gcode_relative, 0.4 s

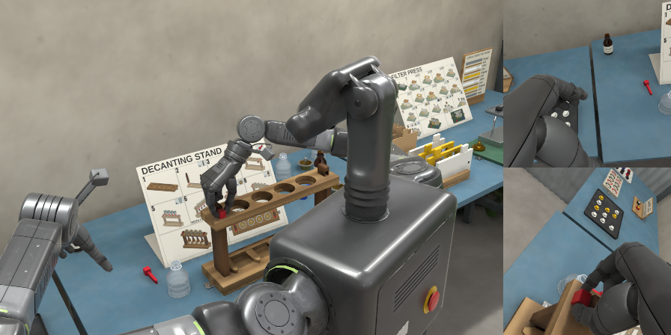R 483 -153 235, 1 2 -100, 25 97 2, 5, tips 15 32 124, 16 60 125, 7 45 62, -10 43 55, -22 42 50. L 438 231 348, 0 -42 -91, -100 -1 0, 96, tips 15 9 124, 21 -103 125, 4 -103 126, -13 -104 122, -27 -100 105. Base. Camera -323 588 910, 61 -65 -45, -74 -67 -4

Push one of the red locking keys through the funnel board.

T1 G91 G1 X1.3 Y-0.4 Z0.0 A0.0 B0.0 C0.0 S0.0
T1 M100 (thumb) -0.8 -12.6 3.9
T1 M100 (index) -2.0 11.2 3.6
